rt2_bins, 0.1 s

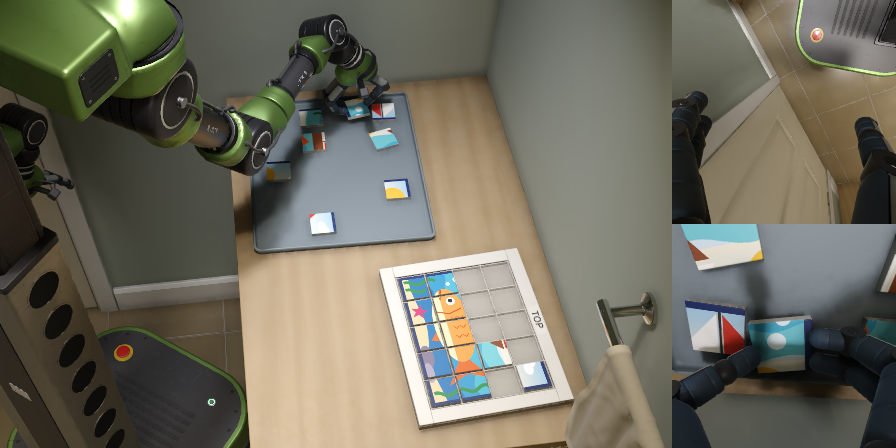R 686 -219 830, 0 1 -100, -73 68 0, 38, tips 0 -27 129, 12 28 131, -12 28 131. L 157 226 763, 21 1 -98, -98 -5 -21, 126, tips 0 75 145, 12 -74 147, -12 -74 147. Base. Camera -559 -908 2253, 53 31 -79, 51 -86 0

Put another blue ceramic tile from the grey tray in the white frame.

0 116 111 134 128 128 110 208 128 128 128 128 128 128 128 128 128 128 128 128 128 128 128 0 128 128 128 128 128 128 128 128 128 128 128 128
